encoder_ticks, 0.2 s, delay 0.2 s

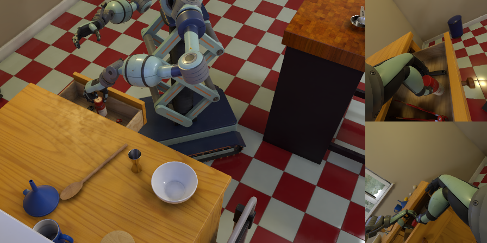R joints 13 21 -37 120 -139 24 -105, 462 69 921, 0 100 -1, 100 0 3, 75, tips 15 2 124, 21 92 125, 3 92 125, -12 92 121. L joints 111 83 -128 121 -115 39 -151, 471 353 833, 0 -1 -100, -94 34 0, 31, tips 14 -21 124, 24 -65 125, 6 -68 125, -10 -43 55. Torso joints 327. Camera 441 1560 2081, -17 -62 -77, -96 27 0
2191,2289,1624,3413,466,2324,855,75,15,2,124,21,92,125,3,92,125,-12,92,121,3308,2991,596,3428,742,2496,333,31,14,-21,124,24,-65,125,6,-68,125,-10,-43,55,327

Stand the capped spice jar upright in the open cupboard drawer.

2191,2290,1624,3413,466,2323,855,75,15,2,124,21,92,125,4,91,125,-12,93,121,3303,2991,595,3428,734,2492,338,16,18,-43,119,22,-56,123,7,-57,121,-10,-43,55,327
